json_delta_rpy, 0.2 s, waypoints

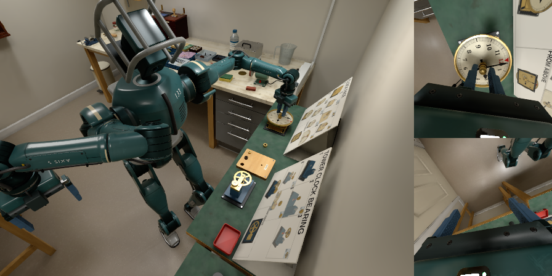R 212 -438 1151, 0 0 -100, 0 100 0, 110. L 297 581 947, 0 0 -100, 98 -21 0, 25. Base. Camera 694 -318 1671, -53 47 -71, 69 72 -3

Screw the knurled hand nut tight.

{"right": {"position": {"x": -0.1, "y": -0.1, "z": 0.2}}, "left": {"position": {"x": 0.1, "y": 0.1, "z": 0.0}, "rotation": {"roll": 0.0, "pitch": 0.7, "yaw": 28.5}}, "base": {"forward": -0.1, "left": 0.1, "turn_left": 0.0}}
